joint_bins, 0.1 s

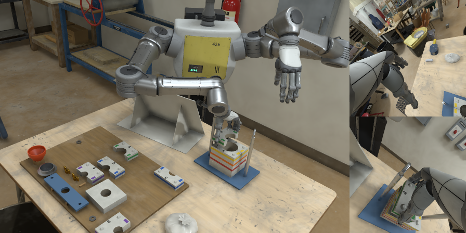R joints 78 34 -72 111 111 -65 -50, 456 69 162, 0 0 -100, -71 70 0, 101, tips 9 -10 133, 25 109 136, 7 107 136, -11 107 132. L joints 85 64 -47 119 76 -99 70, 621 195 463, 0 0 -100, -100 0 0, 104, tips 9 10 133, 25 -112 135, 6 -113 135, -11 -113 131. Torso joints 673. Base. Camera 1613 -204 953, -85 4 -52, 2 100 6

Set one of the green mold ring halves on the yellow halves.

127 127 127 127 127 128 127 212 128 128 128 128 128 128 128 128 128 128 128 128 128 128 128 128 128 128 128 255 128 128 128 128 128 128 128 128 128 128 128 128 128 128 128 128
